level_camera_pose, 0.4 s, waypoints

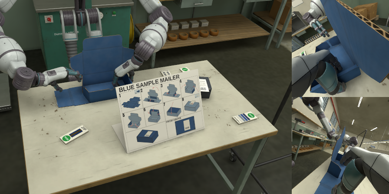R -328 935 1240, 35 84 42, 80 -50 33, 90, tips 22 4 154, 30 114 155, 6 115 154. L -44 992 1345, 7 99 14, 92 -12 37, 43, tips 21 -26 153, 30 -91 155, 6 -88 154. Base. Camera 1019, 5 62 78, 100 -8 0
R418734560535584542580450533090t500500500i500500500m500500500 L489748586507599514592488537043t500500500i500500500m500500500 B500500500

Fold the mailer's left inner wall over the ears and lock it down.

R419742565534582546580449532081t500504500i500494500m500492500 L489750586508598516592486537048t500498500i500501499m500485504
